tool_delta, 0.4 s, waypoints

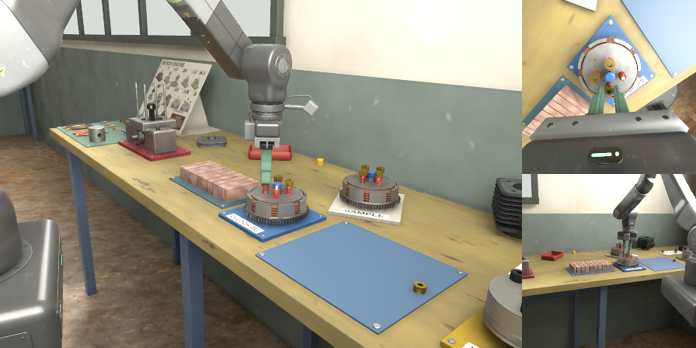R 14 271 824, 0 100 0, 0 0 -100, 17. Base. Camera 360, 0 31 95, 100 -2 0

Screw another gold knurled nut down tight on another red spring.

R500501500499500596484 B500500500
